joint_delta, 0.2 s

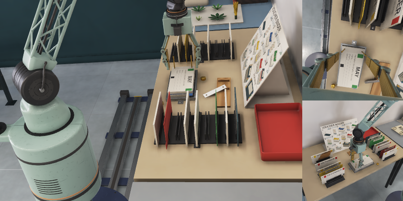R joints 51 30 120 0 30 -52, 431 -494 78, 0 0 -100, 2 -100 0, 116. Torso joints 12. Camera -1107 -678 942, 81 19 -56, 13 -98 -13

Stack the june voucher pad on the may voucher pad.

R523491500500509477460
